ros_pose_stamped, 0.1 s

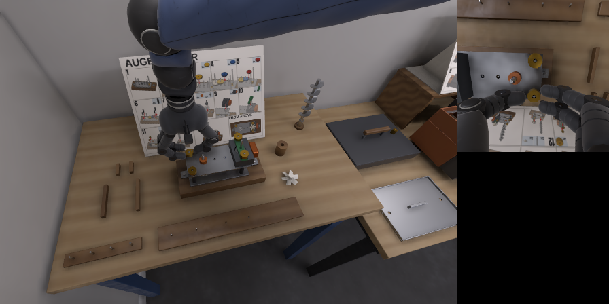R 900 -38 96, 0 0 -100, 23 97 0, 23, tips 0 -24 159, 15 22 160, -15 21 159. Base. Camera 530 34 588, 53 -28 -80, -42 -91 4
pose: {position: {x: 0.8999, y: -0.0376, z: 0.0963}, orientation: {x: -0.114, y: -0.993, z: 0.000, w: 0.002}}
gripper: {position: 0.0227}
thumb: {thumb_x: 0.0000, thumb_y: -0.0236, thumb_z: 0.1585}
index: {index_x: 0.0152, index_y: 0.0220, index_z: 0.1603}
middle: {middle_x: -0.0152, middle_y: 0.0212, middle_z: 0.1595}
base: {forward: 0.0000, left: 0.0000, turn_left: 0.000}

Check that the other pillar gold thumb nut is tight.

pose: {position: {x: 0.8999, y: -0.0386, z: 0.1286}, orientation: {x: -0.114, y: -0.993, z: 0.000, w: 0.002}}
thumb: {thumb_x: 0.0000, thumb_y: -0.0235, thumb_z: 0.1585}
index: {index_x: 0.0152, index_y: 0.0219, index_z: 0.1604}
middle: {middle_x: -0.0152, middle_y: 0.0216, middle_z: 0.1592}
